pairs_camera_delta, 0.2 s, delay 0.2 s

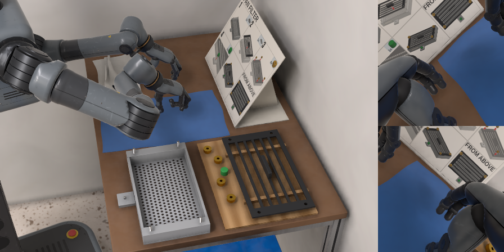R -59 -63 1951, 0 75 66, 95 -20 24, 50, tips 17 13 124, 27 80 125, 6 80 125, -13 40 66. L -88 -172 2077, -1 74 67, -100 6 -7, 50, tips 17 -13 123, 27 -80 125, 6 -80 124, -16 -80 121. Base. Camera 1307, -1 -75 -66

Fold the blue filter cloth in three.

R: position x=+58 y=+54 z=-22 rotation rx=-0.1 ry=+0.1 rz=+0.1 grip=-1 thumb thumb_x=+0 thumb_y=+0 thumb_z=+0 index index_x=+0 index_y=+0 index_z=+0 middle middle_x=+0 middle_y=+0 middle_z=+0 ring ring_x=+0 ring_y=+0 ring_z=+0 | L: position x=+58 y=+54 z=-21 rotation rx=-0.1 ry=-0.3 rz=-0.4 thumb thumb_x=+0 thumb_y=+0 thumb_z=+0 index index_x=+0 index_y=+0 index_z=+0 middle middle_x=+0 middle_y=+0 middle_z=+0 ring ring_x=+0 ring_y=+0 ring_z=+0 | base forward=+0 left=+0 turn_left=+0.0
